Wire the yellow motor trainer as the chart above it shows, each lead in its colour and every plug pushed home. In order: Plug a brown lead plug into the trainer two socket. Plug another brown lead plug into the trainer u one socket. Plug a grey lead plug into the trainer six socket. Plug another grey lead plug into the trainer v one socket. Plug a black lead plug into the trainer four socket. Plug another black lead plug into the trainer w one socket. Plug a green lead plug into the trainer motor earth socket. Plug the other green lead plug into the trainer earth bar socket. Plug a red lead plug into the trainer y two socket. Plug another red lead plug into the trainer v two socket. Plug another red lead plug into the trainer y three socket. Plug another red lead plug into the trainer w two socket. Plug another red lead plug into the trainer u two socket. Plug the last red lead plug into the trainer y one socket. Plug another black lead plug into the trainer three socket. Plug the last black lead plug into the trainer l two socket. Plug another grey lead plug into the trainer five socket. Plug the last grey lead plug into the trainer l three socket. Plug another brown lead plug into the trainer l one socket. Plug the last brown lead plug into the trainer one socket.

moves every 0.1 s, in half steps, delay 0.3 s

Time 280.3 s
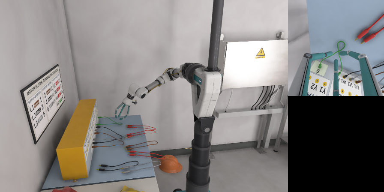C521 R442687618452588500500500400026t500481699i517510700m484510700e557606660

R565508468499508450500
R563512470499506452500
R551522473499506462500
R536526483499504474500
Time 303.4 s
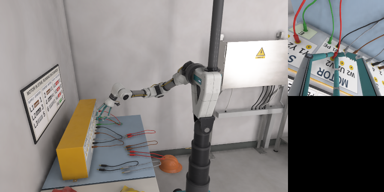C521 R407671584441581495508500400008t500485699i508504698m495505698e527634631

R488494494500502500500i477479486m518477487
R484496494t500529487m516477487
R484496494500504500500t500529488
R482496494m514476488
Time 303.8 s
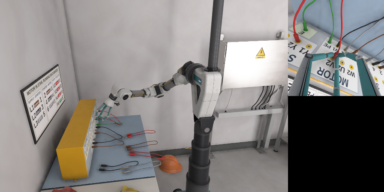C521 R406671584441581495508500400006t500487698i507505698m497506697e527634630

R480496493
R480496493500502500500m512476489
R484496496
R486496496500502502500
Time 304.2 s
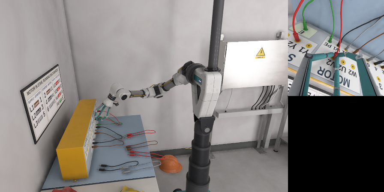C521 R404671583442581497506500400006t500486698i507504698m498505696e525634629

R486496496t500527490i470483484m522483486
hold
hold
hold
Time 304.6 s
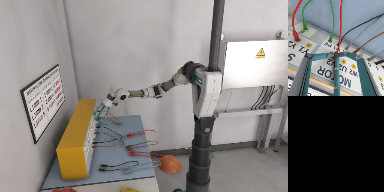C521 R404671583442581497504500400006t500486698i508504698m499505696e523634627

R494496496
R500496496t500520493i477487489m516486491
R504496496t500507498i492495497m506495497
R506496496t500499500i501500500m500501500
Rt500499500i501500500m499501500
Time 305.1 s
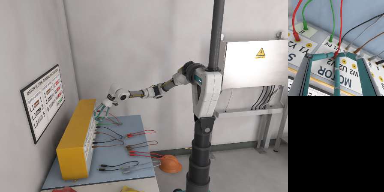C521 R403671583442581498504500400006t500486697i508505698m500506695e523634627

R506496496t500499500i501500500m499501500
R510490498t500499500i501501500m498501500
R516482498t500499500
R530468499500498498500
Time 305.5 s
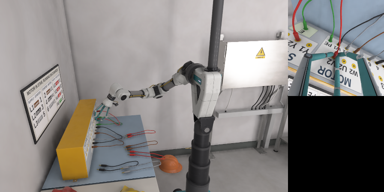C521 R404671583441581497504500400010t500484698i510506698m499507696e524634628

R546460499500498496500t500499500i504502500m493502501
R572466496502492486500t500499501i505502501m490502503e519484531
R594480492503486476500i504502501m490502503
R608504487505480468500i502501501m493501502
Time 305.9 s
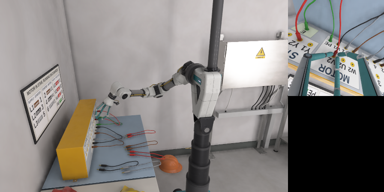C521 R406668583441581497505500400013t500482698i511507698m497508696e525633629

R614526483505478464500i501501500
R617546479507476462500t500499500i501501500m498500500
R615554479509476460500
R613558479509476460500m499500500
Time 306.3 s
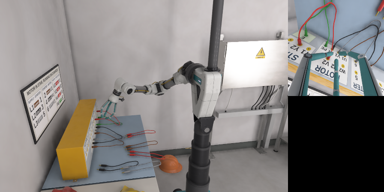C521 R422666582452588494513500401023t500481699i516509699m485510699e528630634

R613558479511478460500
R613560477511478462500
R609560477513478464500
R595558478511480468500
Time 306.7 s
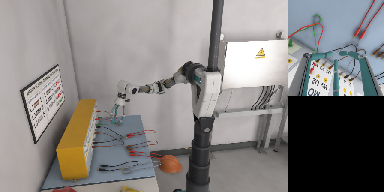C521 R441676579473596493526501403025t500481699i516510699m484510699e531629638

R578554482511482472500
R554548487509488480500
R534540493
R518526496
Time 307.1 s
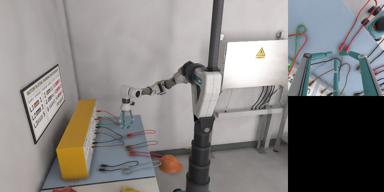C521 R460686575493600498537501407025t500481699i516510699m484510699e532630637

hold
R504504498
hold
hold
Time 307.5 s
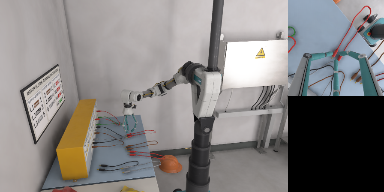C521 R466693575499600501541501409025t500481699i516510699m484510699e532632636

hold
R502508496
R500520496500498498500
R500532496
R500536498
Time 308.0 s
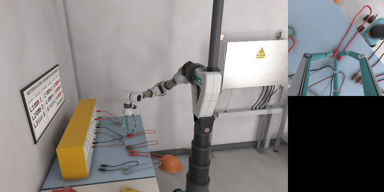C521 R466693575499600501541501409025t500481699i516510699m484510699e533632636

R500530498
R502522498
hold
hold
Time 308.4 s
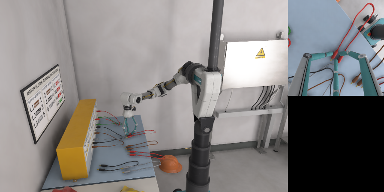C521 R466698574501600500542500409025t500481699i516510699m484510699e533634635

hold
Rt500504500i496498500m503498500
hold
Rt500504500m503498500
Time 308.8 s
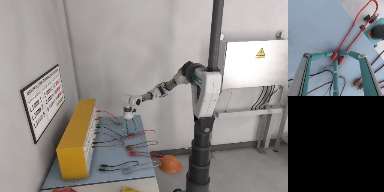C521 R465701574500600500542500409025t500481699i517510699m484509699e533635635

Rt500504500i497498500m503498500
Rt500499500i496498500
Rt500501500i499499500m501499500
Rt500506498i494496498m506497498
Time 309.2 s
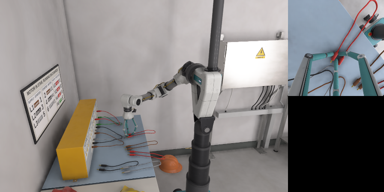C521 R465701574500600500542500409019t500484699i514508699m486508699e533635635

Rt500510497i492494497m508495497
Ri492494497
R502500498i493494497m505494498
R504500498496500508500i495494498
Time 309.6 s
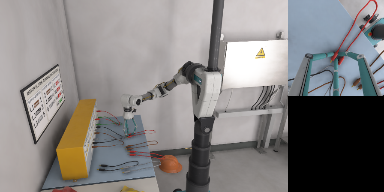C521 R465701574500600500542500409016t500485699i512508699m488507699e533635635

R508502500489500522500m504493498
R512502504483500536500e583486558
R514504504479500543500
R514506504477500547500i497493498
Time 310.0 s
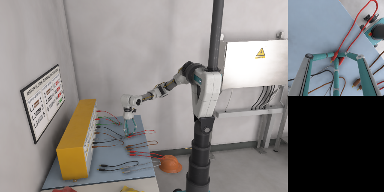C521 R465701574500600500542500409012t500486699i509507698m491507698e534635635

R514506504477500547500
R514506504477500547500
R512508502479500547500i500493500m504493498
R512506500481500540500
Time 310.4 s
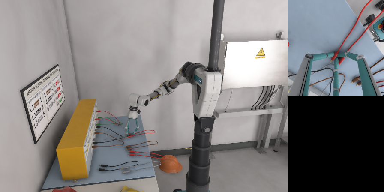C521 R466701574478597490541500409011t500486699i508507697m490507698e547632644

hold
Ri502493501m502494498
hold
R500502496500500502500
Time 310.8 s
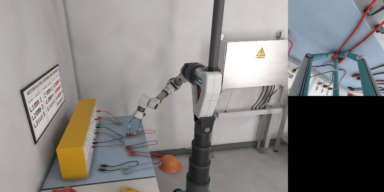C521 R466701575454586480541500409010t500485699i507506697m491505698e563627652

hold
hold
R498490500
R494474504t500516494i499491498m506491496
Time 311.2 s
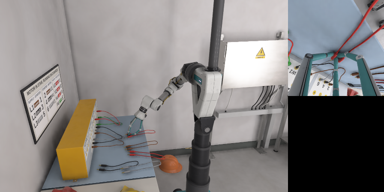C521 R466701574450584477541500409010t500484699i507505697m491504698e566626653

R488450510500502500500t500518494i497489498m507490496
R484426516500504500500t500516494i496488496
R477402521500506498500t500515495
R471384527502510498500m505489497
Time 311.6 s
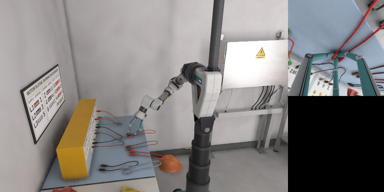C521 R466700575450584477541500409010t500485699i508506698m492505698e566625654

R461378539502512496500i496488497
R449382549502512496500
R434400566502512496500e472430517
R420422578502512496500m503489497
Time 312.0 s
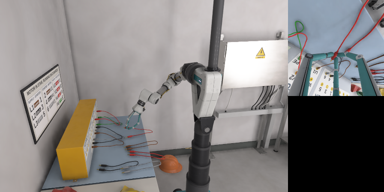C521 R462686578450584479538500408009t500485699i508505698m493505697e562616658

R410450590502512496500
R404472596502514496500
R401486598502514496500
R401494600502514496500
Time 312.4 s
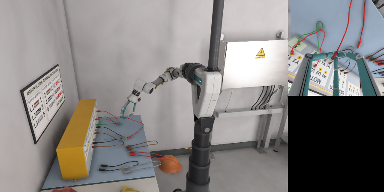C521 R452669589450585484532500405009t500485699i508505698m493504698e557605660

R399496599502514496500
R399496599502514496500
R402498596502514496500
R404502592502512498500
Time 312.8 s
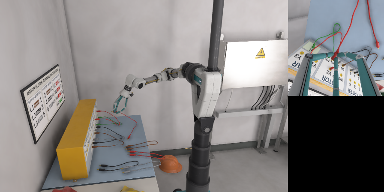C521 R436666606452587488525500403009t500485699i508505698m493504698e551607658

R414508582502510498500
R426516566502508498500
R445522543
R463524521
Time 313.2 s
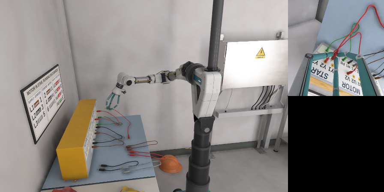C521 R419666623453588492517500402009t500485699i508505698m493504698e541613653

R482516508
hold
R500500498
hold
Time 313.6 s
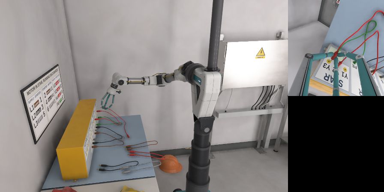C521 R408670632454589493514500401009t500485699i508505698m493504698e533616647

hold
hold
hold
R492496496500500496500t500516494m502490497
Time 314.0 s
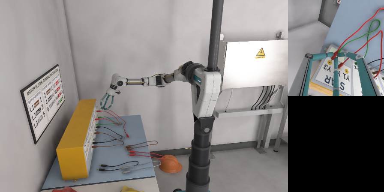C521 R407672632454589494514500401009t500485699i508505698m493504698e532617646

R482496496500500490500
R476496493502500486500
R478496491502500488500
R484496492502500492500
R490498494
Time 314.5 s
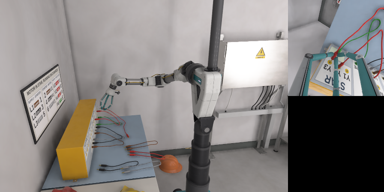C521 R406672632456589494514500401009t500485699i508505698m493504697e529617644

R494500496
R496502496
R498500496500500510500
R498496496497500522500
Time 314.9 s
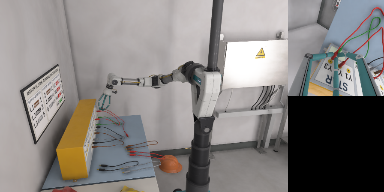C521 R403672631461592494514500401009t500485699i508505698m493504697e523617640

R504494498495500534500
R506490500493500538500
R502490496495500526500
R498488496498500510500
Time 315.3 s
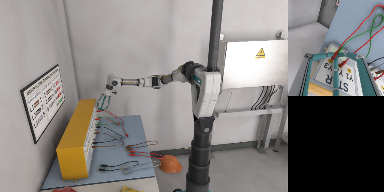C521 R401673631457590494514500401009t500485699i508505698m492504697e525618640

R496490496500500498500
R496494496i494488495m501490498
hold
hold
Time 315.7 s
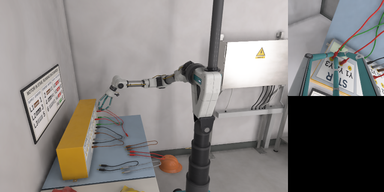C521 R401671631444583492514500401009t500485698i509505698m493504697e533619645

hold
Rt500526489i483482490m510485494
R498496496t500533485i475477484m518480489
R492496496t500533485i474477484
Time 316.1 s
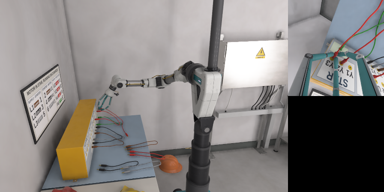C521 R401671631446584492513500401010t500485698i510505698m493504697e532619645

R488498494500502500500t500528488i475476484m518479489
R484500494i477475485m514478490
R484500494
R482498494500502500500i478475485m511478491
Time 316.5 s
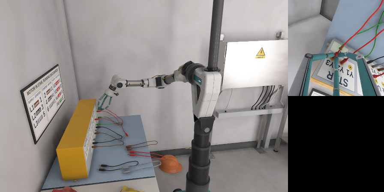C521 R400671631445583492514500401006t500488697i507506698m496505696e531619644

R480498493
R480500493500502500500m509478492
R484500494500502500500
Rt501528489m507478493
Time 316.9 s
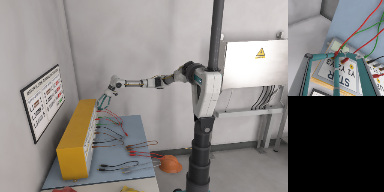C521 R399671631446584493512500401005t500487697i508505698m498505696e529620643

hold
Rt500526490i470483483m522483486
hold
Rt500523492i472484485m518485488
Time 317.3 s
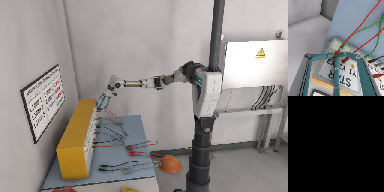C521 R397670630446584494511500401005t500487697i508504698m499504696e528620641

R490502494500500500500m518484488
Rt500524491i470483483m519484487
Rm519483487
R494504494
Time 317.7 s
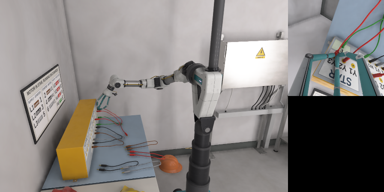C521 R397670630445583494511500401004t500490696i508505698m502505695e527620641

R498504494
R502504496t500520492i473484485m516485489
R504504496t500509498i486492494m503493497
R506504496t500496502i502501500m487502503
Rt500491503i508504501m482505504
R506498496t500490503i509504502m481507505
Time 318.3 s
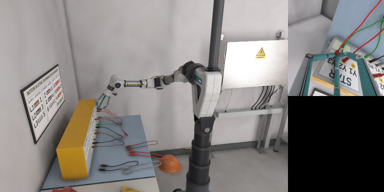C521 R397670630445583494511500401004t500490696i508505698m501505695e528620642

R510488494t500492502i508503502m480507505
R518472492500498498500t500499501i503501501m480507505
R532456491500494498500t500501500i500500499m480507504
R552454481502480492500i499500500m482505503
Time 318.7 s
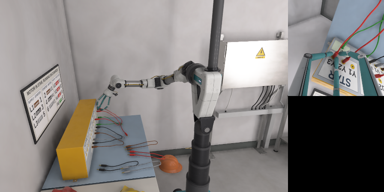C521 R398671631445583494511500401019t500480700i516509699m493506697e529620643

R573464466504456484500t500501499m489503501
R585486448507436478500m502499499
R588506434509422476500m510497498
R586524426511416476500m510497498
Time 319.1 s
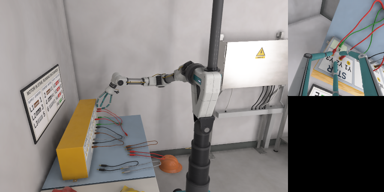C521 R403665629447584491517500401034t500480700i517510699m473513702e532617646

R582532420513414478500m507498499
R582538418517416480500m503499500
R582540416518416482500
R580540414520416485500
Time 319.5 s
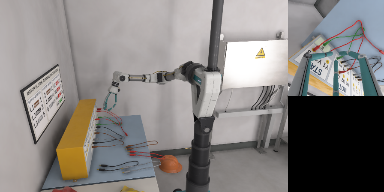C521 R418667618465591477557501418027t500481699i517510700m481510699e534612650

R580540412522416487500
R580540414524416491500
R582542412524416493500
R584542412524416497500
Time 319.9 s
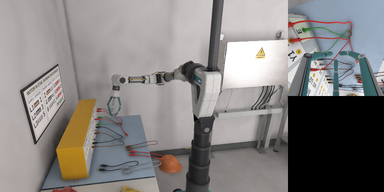C521 R432674604486596475588501453026t500481699i517510700m483510700e531613648

R586544412524416499500
R582544416524418501500
R576544424522426505500
R560544440516440504500
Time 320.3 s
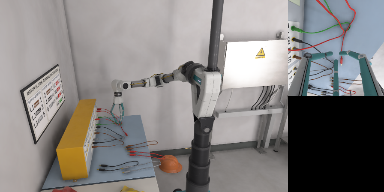C521 R446682590499599486600501499026t500481699i517510700m483510700e528616644

R541542459510462504500
R525534477506480502500
hold
R506508494
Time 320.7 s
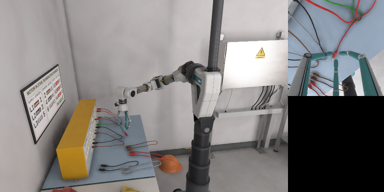C521 R458689579501600498592500539026t500481699i517510700m483510700e527620641

hold
hold
hold
R502508498
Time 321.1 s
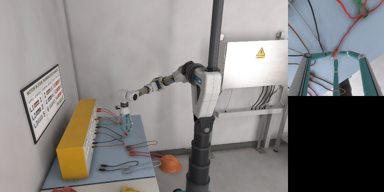C521 R460693577500600500590500544026t500481699i517510700m483510700e527622640

R502520498500498500500
R502530498
R504534500
R504530498502500500500
R504524498t500502500i497498500m503498500
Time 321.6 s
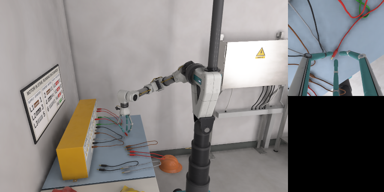C521 R460695577500600499590500544026t500481699i517510700m483510700e527623639

Rt500504500i495497500m505497500
Ri495497500
Rt500504500i495497500m505497500
Rt500499500i495497500m505497500
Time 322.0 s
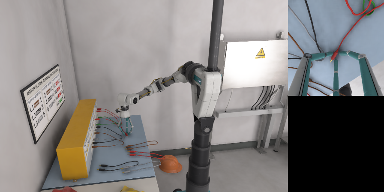C521 R460700578501600500590500544024t500481699i516509700m484509700e528625639

Rt500501499i497498499m502499499
Rt500507498i494496497m506496497
Rt500511497i492495496m508494496
R502500498i493494497m507494497
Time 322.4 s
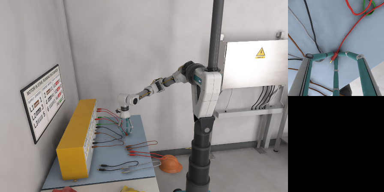C521 R460700578500600500590500544016t500483700i512507700m489507700e528625638

Rt500508498i493494497m507494497
R504500498500504500500
R504500498500530500500
R504500498500560500500
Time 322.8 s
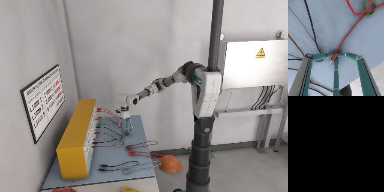C521 R460701578500600500590500544011t500485699i508506698m492506698e528625638

R502500498500584500500i496494498
R502500498500594500500
R502500498500598498500i494494497m506494497
R502500498500600498500
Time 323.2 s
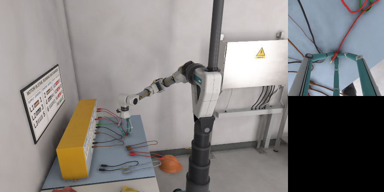C521 R460701577500600500595500532010t500485699i507506698m493506698e528626638

R502500496500600498500
R504500496498594500500e518528488
R506502502486568508500
R510502506474538517500
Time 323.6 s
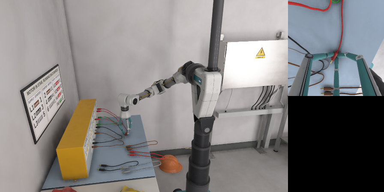C521 R460701577500600499598500479009t500485699i507506698m493506698e529629637

R512504510465516525500
R514504512461506527500
R512506510459502529500
R512506510457500529500i496495499m505493498
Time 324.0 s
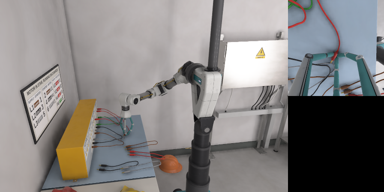C521 R459701577495600494581500441009t500485699i506506698m493506698e535631638

R512506508457500531500
R512506508461500529500
R508506504471500521500
hold
